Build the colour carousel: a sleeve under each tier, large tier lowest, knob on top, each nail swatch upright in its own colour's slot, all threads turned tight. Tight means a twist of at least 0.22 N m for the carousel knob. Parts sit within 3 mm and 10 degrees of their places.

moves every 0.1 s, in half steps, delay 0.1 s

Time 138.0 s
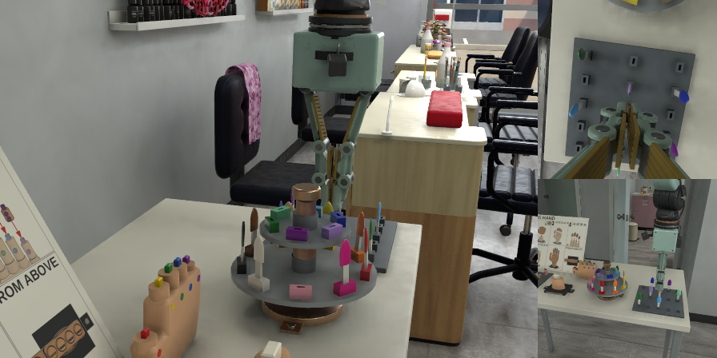C516 R526571479500600500404500527002e577390433

R494398472499536499500
R486412442497544497500
R481432416497544497500
R476450397499544499500
R476454392499544499500
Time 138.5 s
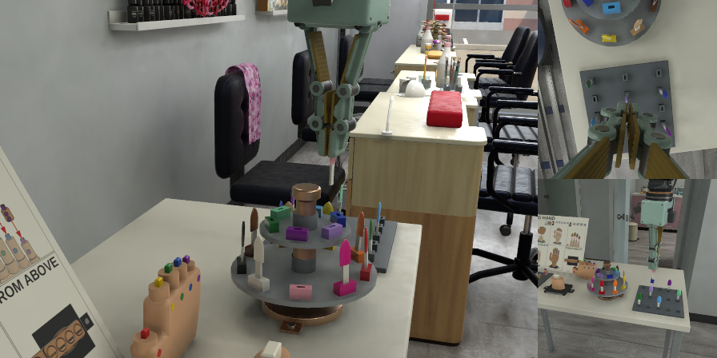C516 R523549468500600501416499554002e586377417

R475458393497542500500
R473460392494542500500
R475460390494544500500
R476460389494544500500
R475462390494544500500
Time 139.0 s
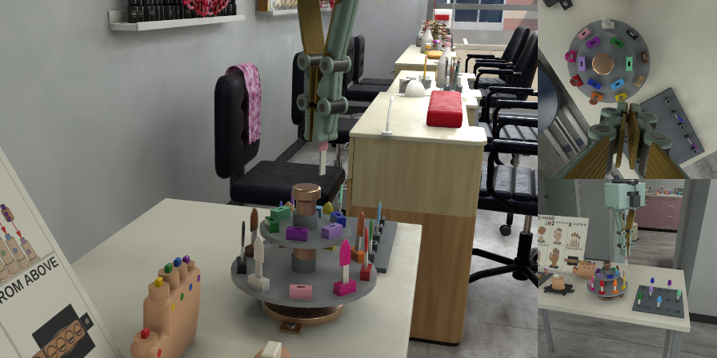C516 R517537441500600502443498582002e589369398

R475470390494544500500
R476500394494544500500
R479536403494544500500
R483578428496544502500
R489600454496542502500
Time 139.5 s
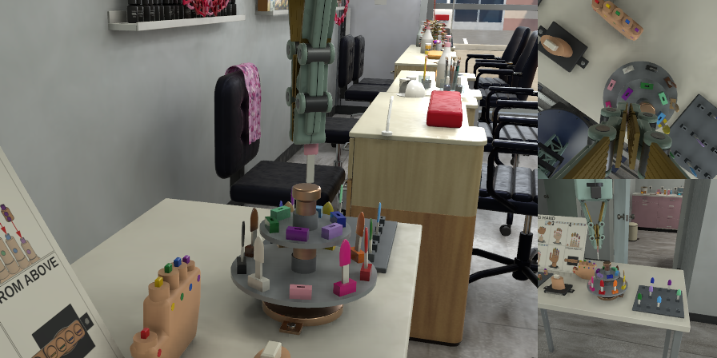C516 R511534414500600502479498598002e589366384

R494596478494536503500
R498580490497530503500
R500550497497518503500
R499530499500508503500
R500510500
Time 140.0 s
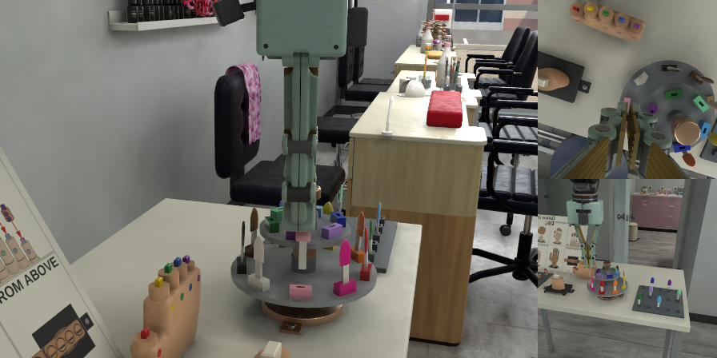C516 R510555407501600500508500600002e574374386

hold
hold
hold
R500508500
R501514499
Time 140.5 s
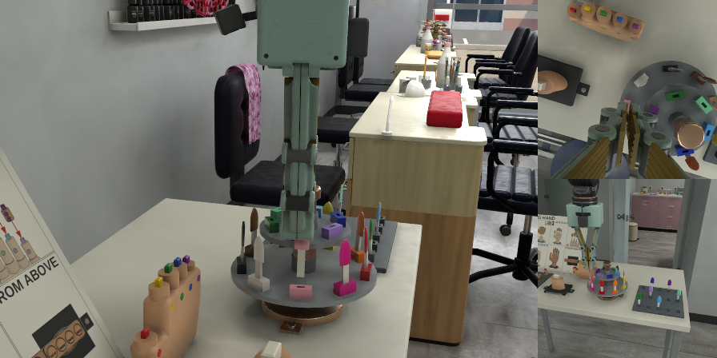C516 R509557407500600500509500600002e573375386

R501518499
R501518499
R500520500
R500520500
R500512500
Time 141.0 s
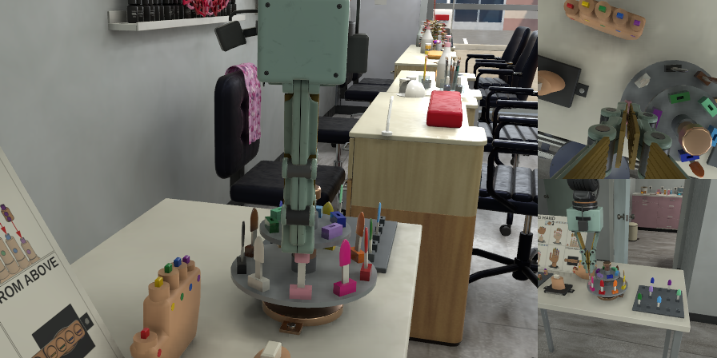C516 R510561407500600500509500600002e570377387

hold
hold
R500500500500502500510
R500500500500502500507
hold
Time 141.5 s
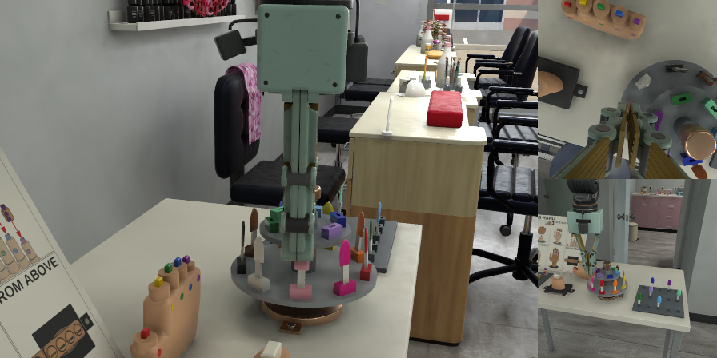C516 R510562407500600500510500600003e569378388

hold
R500494500500498500500
R501468501500492500500
R502436504500484500500
R505410518500468500500
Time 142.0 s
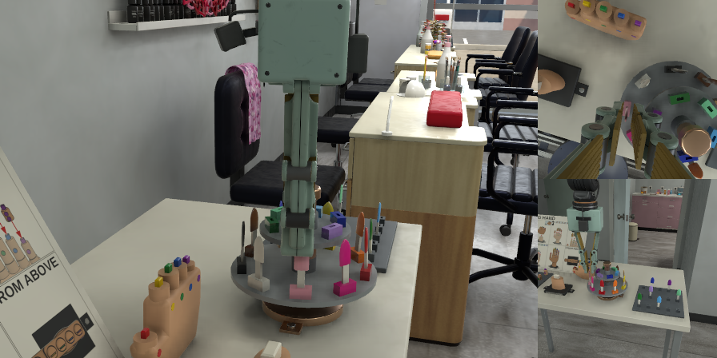C516 R510558407500600500506500600013e571376387

R507406537499454499500
R514428566499446499500
R521460591500446497500
R521498608500446497500
R522522610500444497500
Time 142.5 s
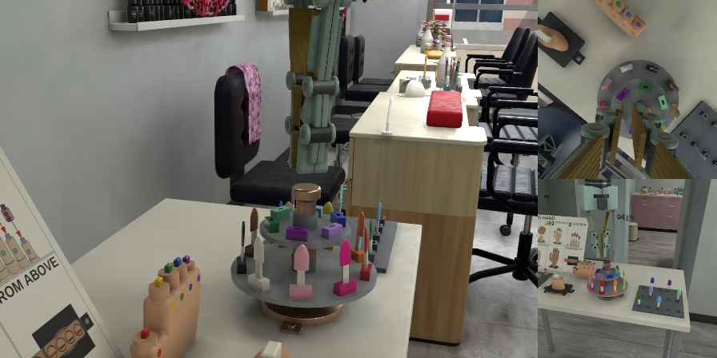C516 R513541422499600500465500594013e586368389

R522540610501444499500
R524550606503446500500
R522554604504446501500
R522554604506446500500
R521554603506446500500
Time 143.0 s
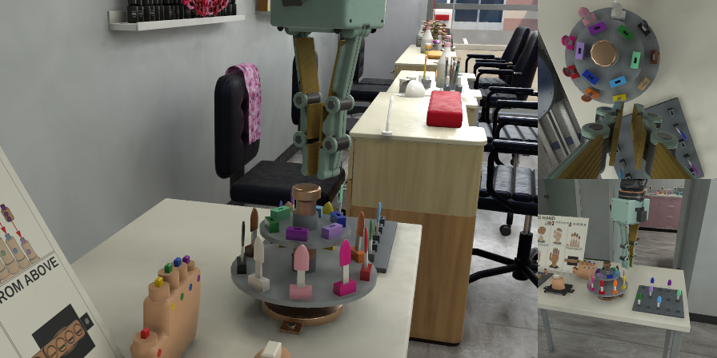C516 R519552449500600498424501565013e582375407

R522556599506446500500
R519554582504454501500
R514550560504464501500
R509538534506476500500
R503524514506486500500
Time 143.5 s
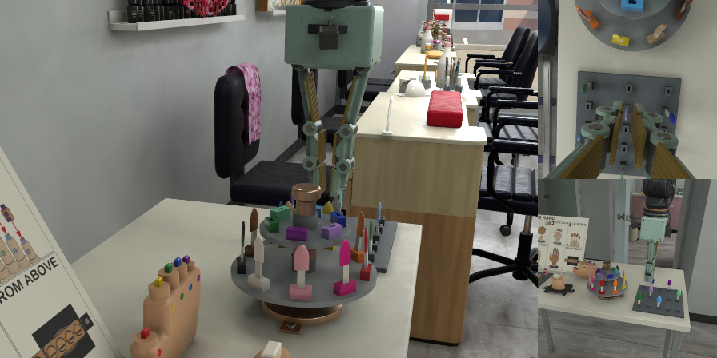C516 R523564469500600498405501530013e578385425

R500510503
hold
hold
hold
R500524500500500500500
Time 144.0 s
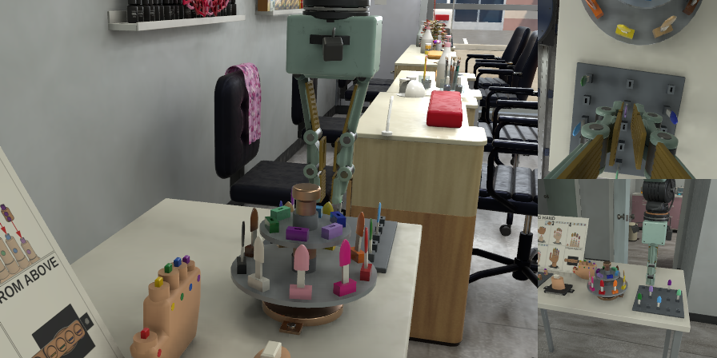C516 R523566470500600500404500527013e577386426

R501542499
R500540500
R500518500
hold
hold
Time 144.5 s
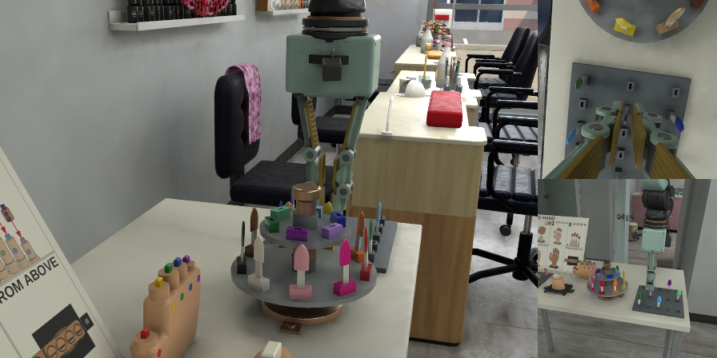C516 R523573470500600500404500526013e574390429

hold
R500500500500500500487
R500500500
hold
hold
hold
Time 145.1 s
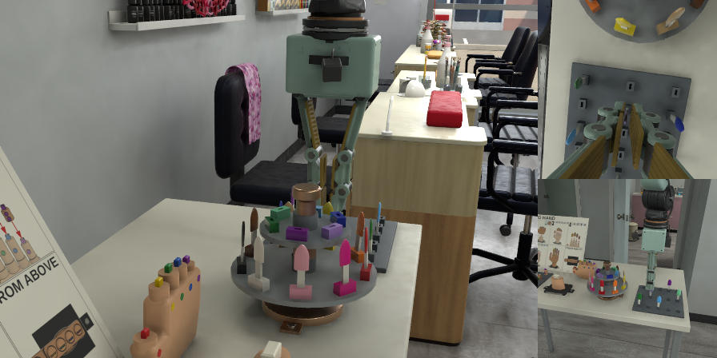C516 R523573470500600500404500526003e574390429

hold
R500484500
R499454499500502500500
R500422489500508500500
R498406476500516500500
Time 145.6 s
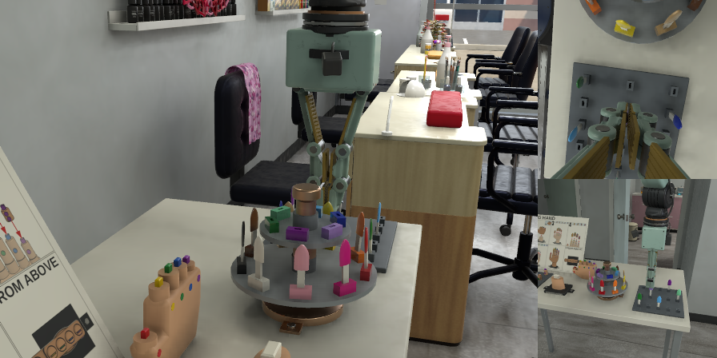C516 R523569470500600500404500527002e576388427

R498410456499522499500
R494422434499524499500
R491438414499524499500
R491452400497524497500
R492466396497526497500
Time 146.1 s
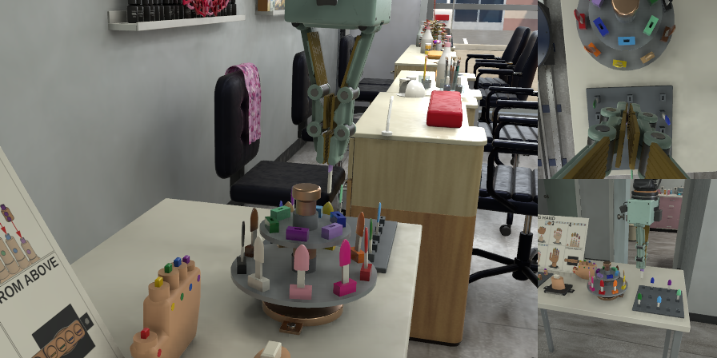C516 R522548457499600502410498544002e586374411

R490476394496526499500
R490478391494524500500
R490480391494524500500
R492490401496522499500
R492504418496520499500
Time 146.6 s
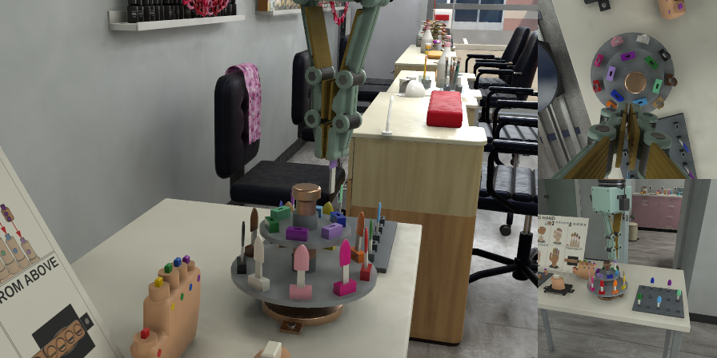C516 R520540430500600502423498563002e590367393

R494516445494514500500
R497518475
R500514494496502502500
hold
hold
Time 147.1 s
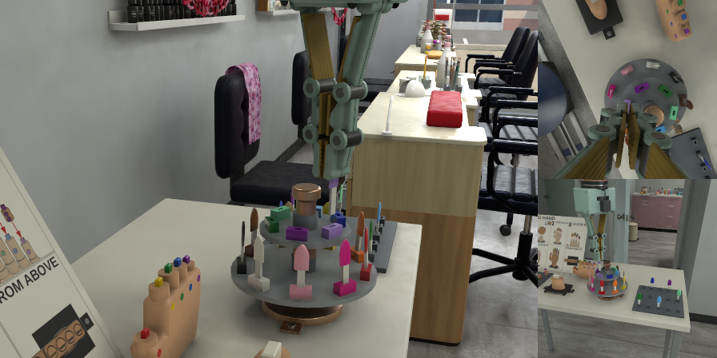C516 R519543417500600501429500571002e588367388

hold
hold
R500508500
R500514500
R500520500
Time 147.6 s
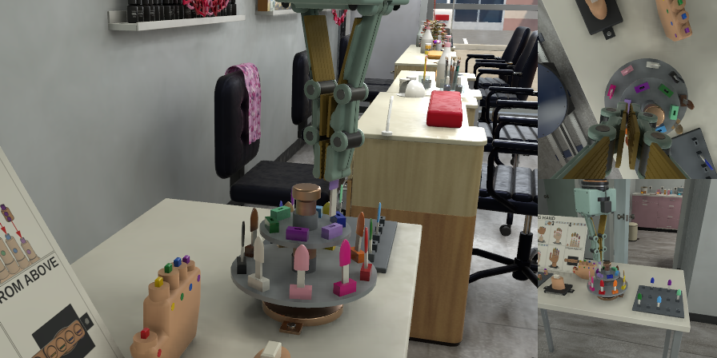C516 R519543418500600500430500571002e588367389

R500518500
R500520500
R500518500
R500512500
hold
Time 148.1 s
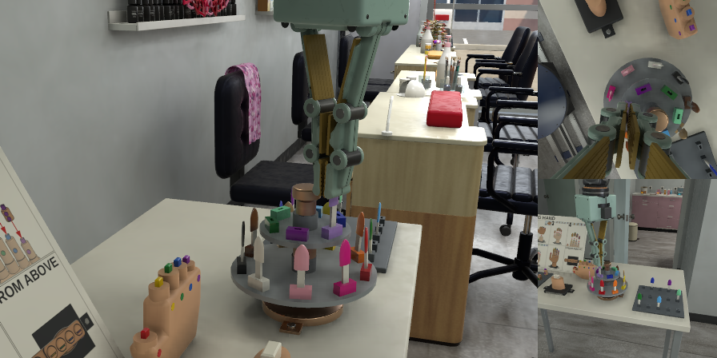C516 R519548418500600500430500571002e584369390

hold
R499500499500500500510
R499500499500500500507
hold
hold
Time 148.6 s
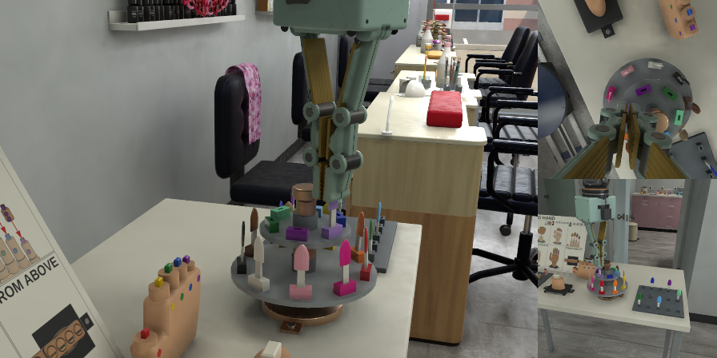C516 R519549417500600500430500571009e584369390

R501494501
R501468501500496500500
R503444506500492500500
R515450531500484500500
R528484557499476499500
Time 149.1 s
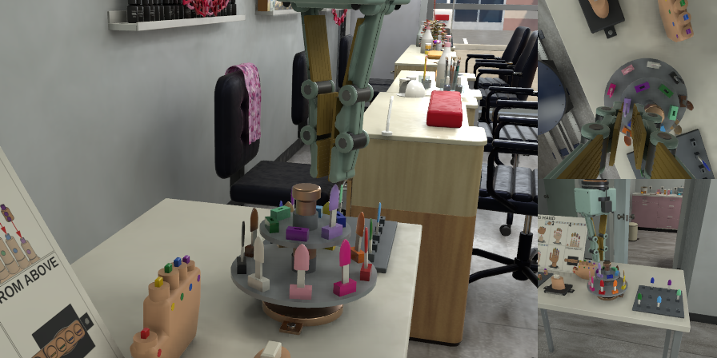C516 R519541418499600500427499568013e588367389

R537524577499472499500
R539552581500472497500
R540566583501472499500
R540570583503472500500
R543566582503472500500
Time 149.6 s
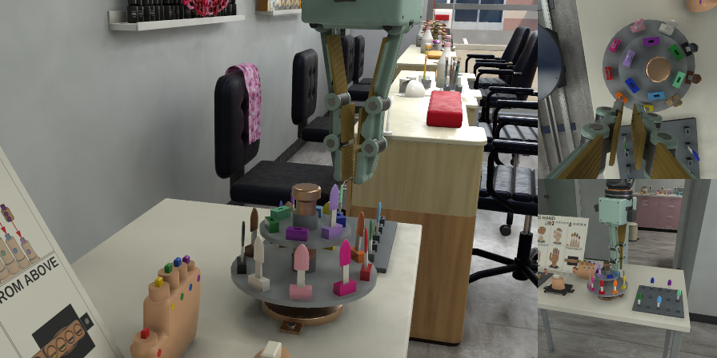C516 R529550438500600498412501548013e589370401

R540566583504472498500
R534558571504476498500
R528546555506480500500
R516532532506488500500
R507520513504494498500
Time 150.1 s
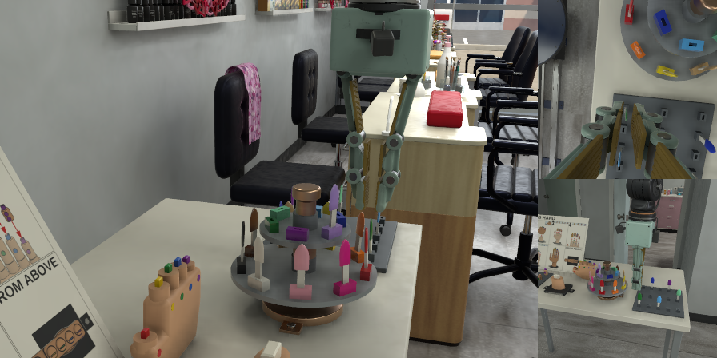C516 R537565455500600499404500528013e584378418

R501510501503496500500
R500504500503498500500
hold
hold
R500522500
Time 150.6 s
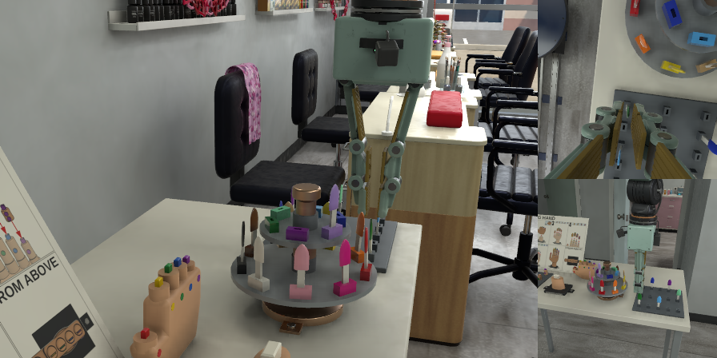C516 R538567456500600500403500526013e583379419

R500542500
R499540499
R501518499500500500487
hold
hold
